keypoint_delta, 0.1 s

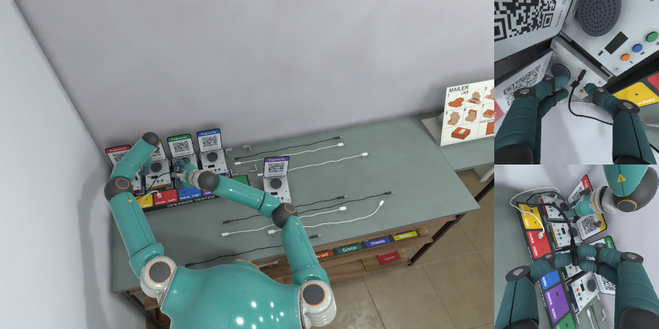R -295 1134 804, -62 54 56, 11 -65 76, 6, tips 0 -14 129, 12 8 131, -12 10 130. L -509 1271 918, -46 89 4, 62 36 -69, 24, tips 0 21 146, 12 -20 146, -12 -20 147. Base. Camera 1388, -1 80 59, 100 1 0

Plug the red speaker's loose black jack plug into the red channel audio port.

R501495508501496505499504496t500504498i500496498m500497498 L515466507494497507505503495t500496499i500503500m500503499 B500500500
